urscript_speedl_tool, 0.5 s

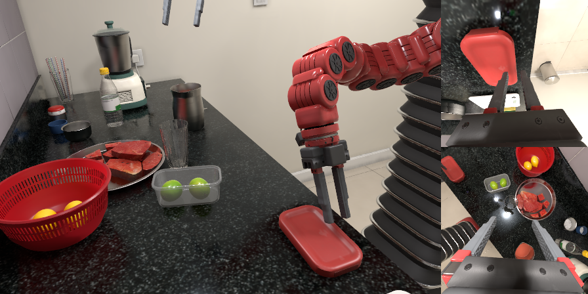R -110 82 947, -20 90 -38, -93 -6 35, 80. L 198 412 528, 15 91 -40, 94 0 35, 27. Camera 462, -3 44 90, 100 6 0

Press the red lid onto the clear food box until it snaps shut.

speedl(in_tool([0.000, 0.000, 0.000, 0.00, 0.00, 0.00]), a=5) # right
rq_move(0) # right
speedl(in_tool([0.011, 0.001, 0.020, 0.00, 0.00, 0.00]), a=5) # left
rq_move(167) # left
